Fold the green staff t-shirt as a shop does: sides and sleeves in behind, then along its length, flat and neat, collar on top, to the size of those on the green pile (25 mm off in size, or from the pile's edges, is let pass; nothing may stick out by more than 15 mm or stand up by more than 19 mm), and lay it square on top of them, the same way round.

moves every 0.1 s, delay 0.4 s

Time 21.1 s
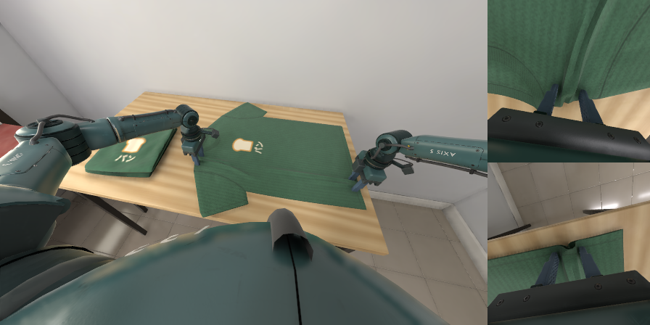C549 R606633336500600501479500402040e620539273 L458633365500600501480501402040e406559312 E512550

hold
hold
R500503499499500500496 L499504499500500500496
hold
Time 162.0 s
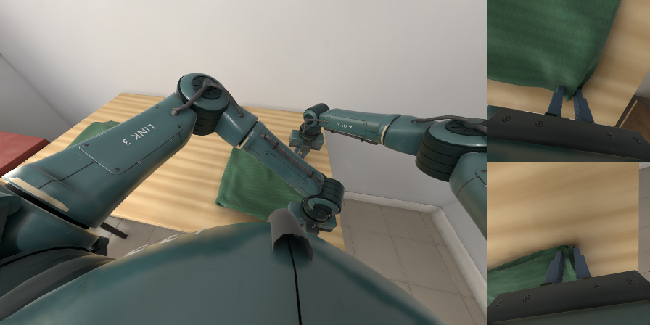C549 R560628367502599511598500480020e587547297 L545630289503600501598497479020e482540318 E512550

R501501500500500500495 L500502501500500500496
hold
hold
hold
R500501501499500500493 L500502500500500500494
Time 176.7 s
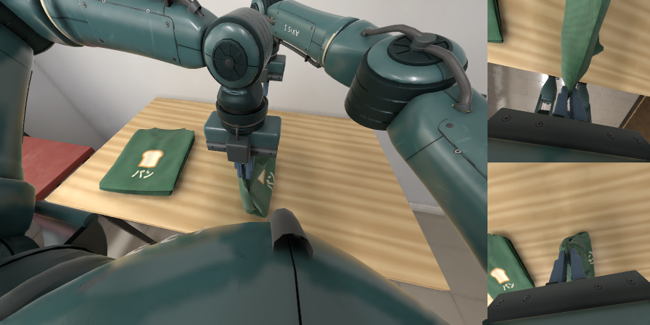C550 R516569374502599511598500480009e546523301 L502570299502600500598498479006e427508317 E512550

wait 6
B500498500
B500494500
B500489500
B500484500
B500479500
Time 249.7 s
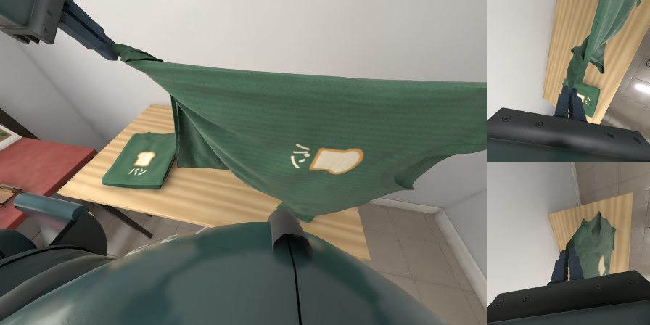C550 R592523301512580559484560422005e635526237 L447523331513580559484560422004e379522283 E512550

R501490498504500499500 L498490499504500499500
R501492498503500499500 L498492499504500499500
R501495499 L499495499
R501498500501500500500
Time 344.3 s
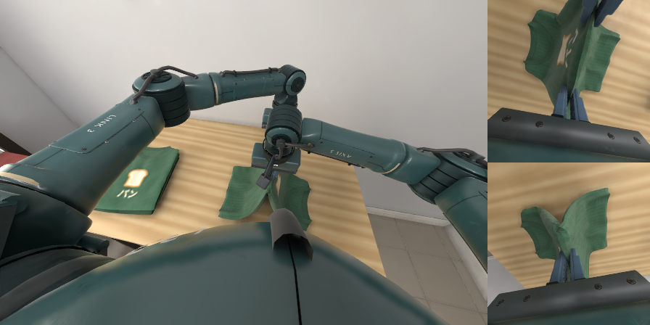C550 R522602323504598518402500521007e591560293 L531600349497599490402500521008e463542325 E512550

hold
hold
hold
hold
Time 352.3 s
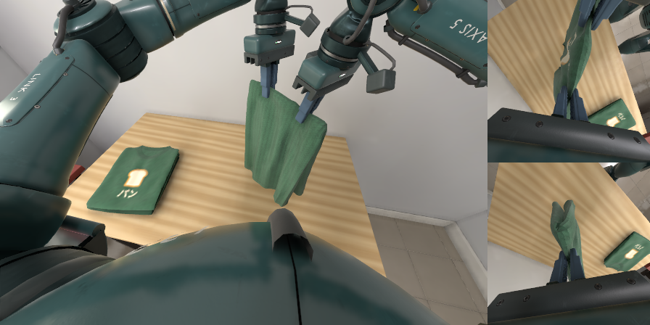C550 R536556332489598515421500439007e603527288 L519555353507599492421501439008e450519324 E512550

R503500508501491500500 L498499501501491500500
R504500508501491500500 L498499501500492499500
R504499508501492499500 L498500501500492499500
R503499507501492499500 L498500501501492500500
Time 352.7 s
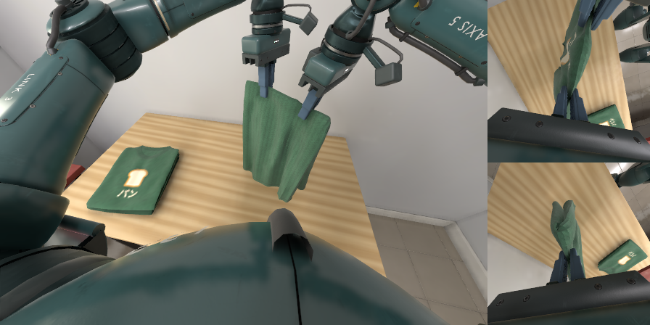C550 R537556335487598514430501428007e603527288 L518555353508599493430501428008e448519324 E512550

R502499507501492500500 L498499501501492500500
R503499508501492500500 L498499500501492499500
R503499508501492499500 L499499500500492499500
R503500507501493499500 L498499501500492500500
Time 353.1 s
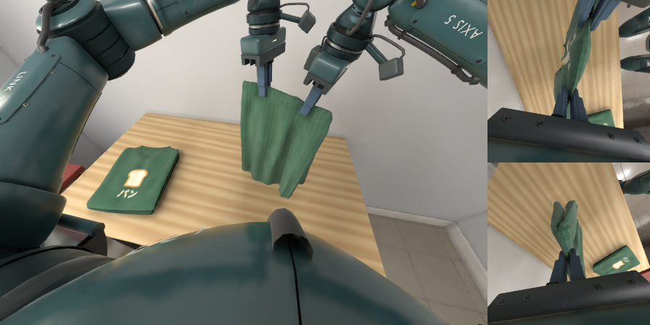C550 R539556339486598514440503420007e603528289 L517555353510599495440502420008e445518324 E512550

R503500507501493500500 L499500501501493500500
R502499507501493500500 L499500501501493500500
R501499507501493499500 L499499501501493500500
R502499507501494499500 L499499501501494499500
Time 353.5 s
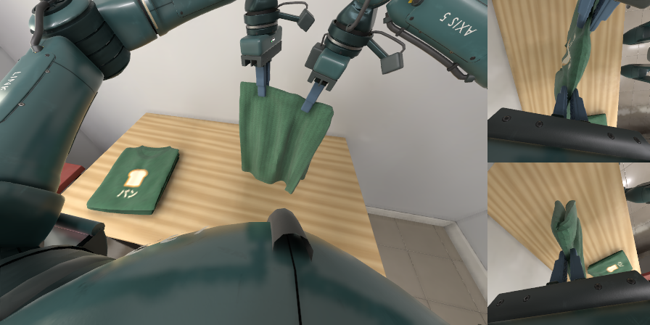C550 R540556342485598513450504413007e602528289 L516554354511599498450504413008e443518324 E512550

R502500507501494500500 L499500501501494499500
R502500507501494500500 L500500501501494500500
R502500506501494499500 L500500502500495500500
R502499506501495499500 L500499501500495500500
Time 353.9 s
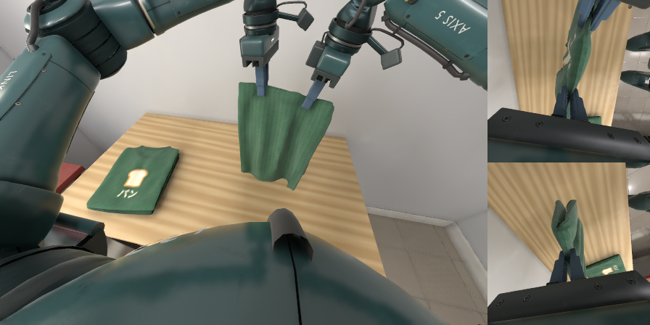C550 R541555345485598513459506409007e601528290 L516554354512599501459505409008e442518324 E512550

R501499506501496500500 L499499501501495500500e499495499
R501500506500496500500 L499499501501495500500
R501500505500495500500 L500499501501496500500
R500500504501496500500 L500500501501496500500
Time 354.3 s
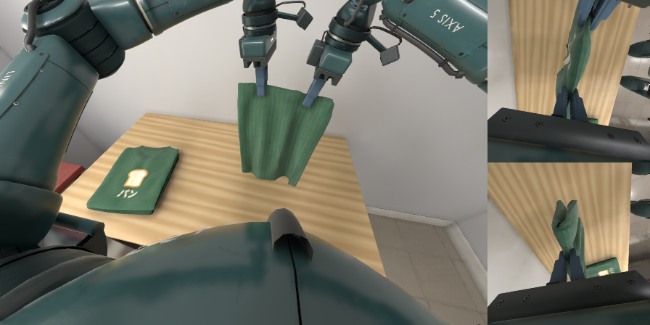C550 R542556348484598513467507406007e600528291 L516554355512599502466506406008e441518324 E512550

R501500504501497500500 L500500501500496500500
R501500504501496500500 L500500501500496499500
R501500504 L500500500501497499500
R500499504500498500500 L499500500501497500500
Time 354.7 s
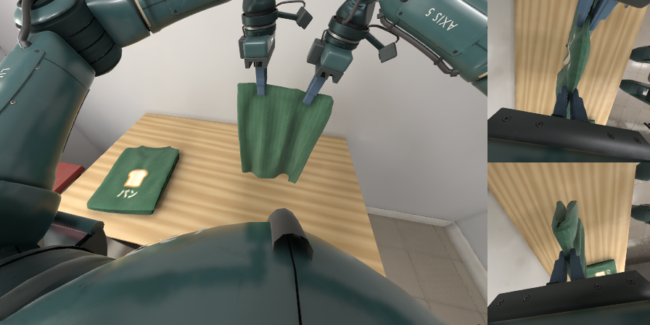C550 R542556350483598512474507404007e599528292 L516554355512599505473508404008e441517323 E512550

R500499503500497499500 L500499501
L500500501500499500500
L500500500
hold
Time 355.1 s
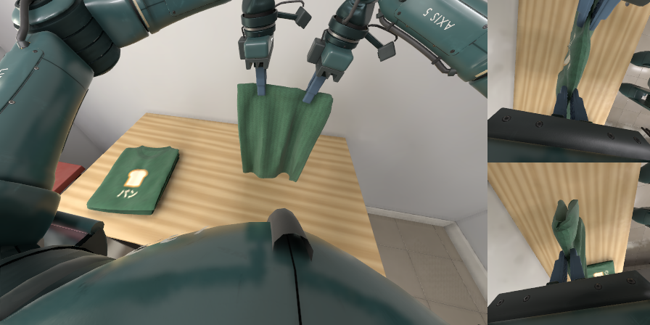C550 R543556352483598512477508403007e598528292 L516554356512599506478509403008e440517323 E512550

hold
hold
hold
hold
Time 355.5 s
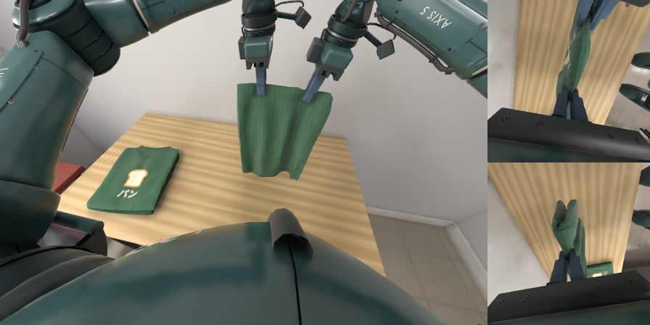C550 R543555353484598512480508402007e597528293 L515554356512599506480509402008e440517323 E512550

hold
hold
hold
hold
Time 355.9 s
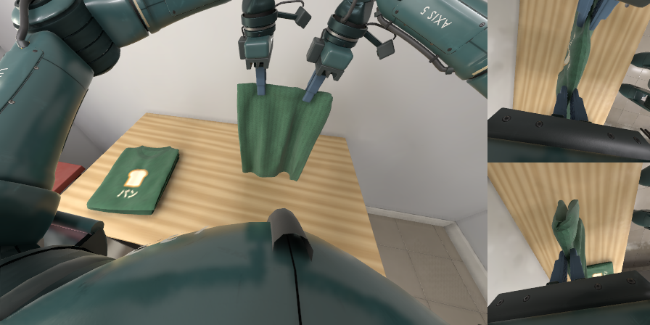C550 R543555353484598512480508402007e597528293 L515554356512599506480509402008e440517323 E512550

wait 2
B499503500
B496509500
B492517500
L498499499 B489524500
B487529500
B486530500
B486530500
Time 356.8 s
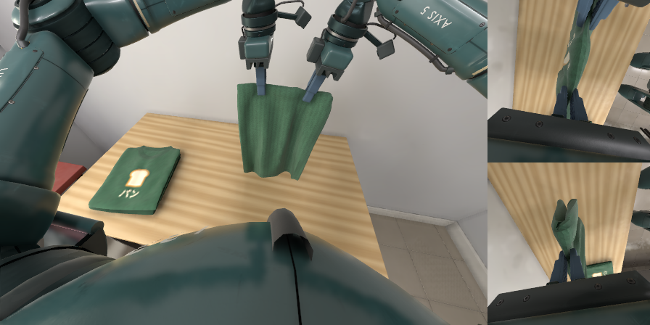C550 R543556353483598512480508402007e597528293 L515555356512599506480509402008e441517323 E512550

B488528500
B490524500
B492517500
B495509500
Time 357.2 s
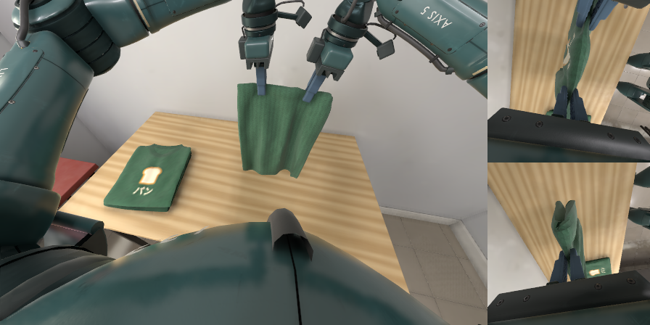C550 R543555353483598512480508402007e599528293 L516554356512599506480509402008e442516323 E512550

hold
B501502501
B501505502
B501510502
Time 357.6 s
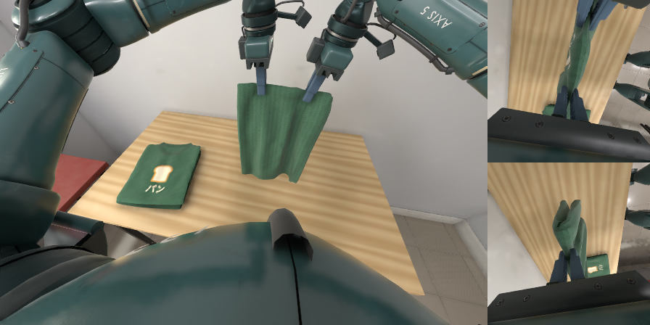C550 R543555353484598512480509402007e598528292 L516554356512599506480509402008e441517323 E512550

B500514503
B500517504
B500519505
B501522506
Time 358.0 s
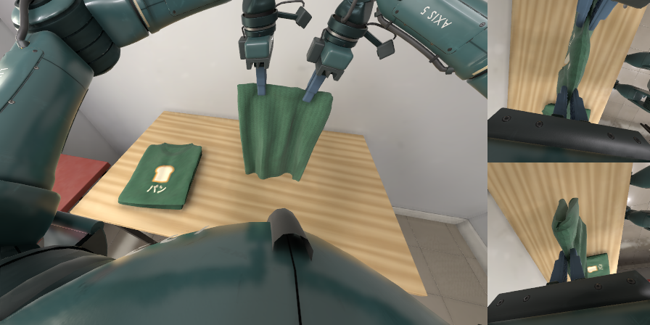C550 R543556353483598512480508402007e597528292 L516554356512599506480509402008e440516323 E512550

B501525506
B501527506
B501530507
B501532508
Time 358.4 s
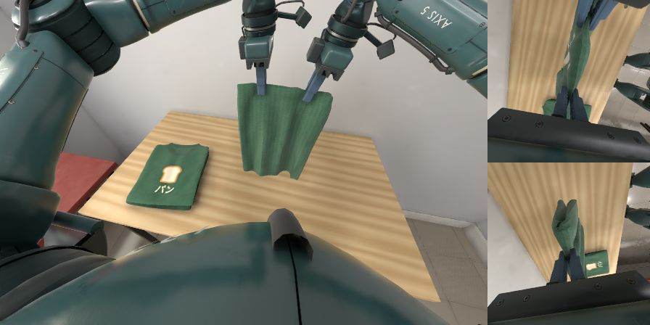C550 R543555353483598512480508402007e598528292 L516554356512599506480509402008e442516323 E512550

B501534509
B501535509
B501536509
B501536509
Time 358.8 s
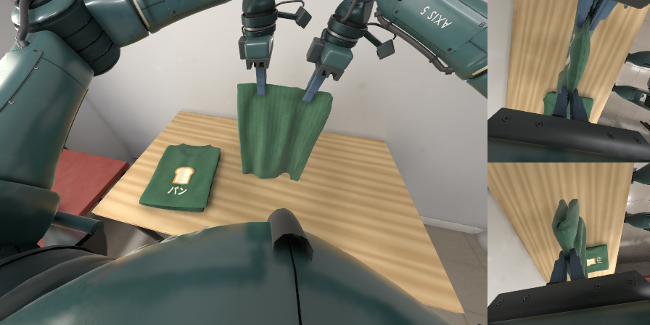C549 R543555353483598512480508402007e597528293 L516554356512599506480509402008e440516323 E512550

B501538509
B501538509
B501539510
B501538510
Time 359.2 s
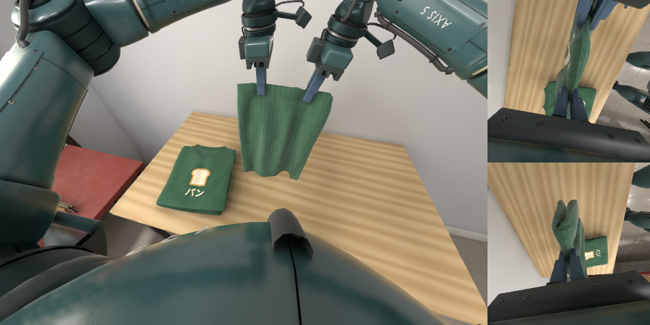C550 R543555353483598512480508402007e599528292 L516554356512599506480509402007e443517323 E512550

B501537509
B501536509
B501535508
B501534508
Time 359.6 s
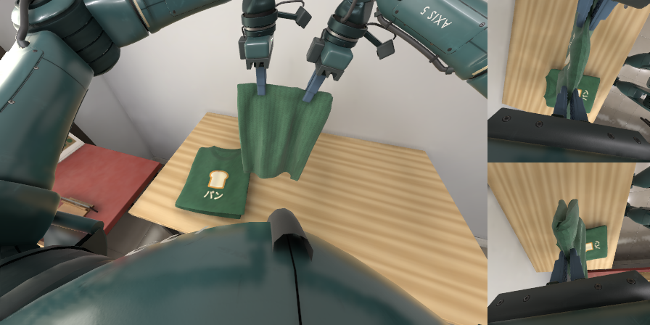C550 R543555353484598512480508402007e599528292 L516554356512599506480509402007e443517323 E512550

B500532508
B500530508
B501528507
B501525506
